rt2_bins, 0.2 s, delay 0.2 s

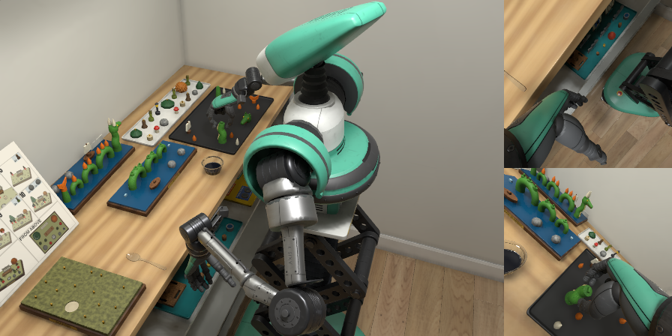R 422 -308 77, 5 0 -100, 99 16 5, 32, tips 15 23 124, 23 70 126, 6 70 125, -10 40 66, -21 39 60. L 181 268 -28, -61 10 -78, -74 26 61, 96, tips 15 12 123, 21 -106 124, 4 -106 125, -13 -107 122, -28 -104 102. Base. Camera -190 1032 1035, 27 -74 -62, -94 -35 1

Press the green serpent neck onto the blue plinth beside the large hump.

0 128 128 128 128 128 128 211 128 130 128 128 124 128 128 125 128 128 128 128 128 128 128 128 128 128 128 128 128 0 128 128 128 128 128 128 128 128 128 128 128 128 128 128 128 128 128 128
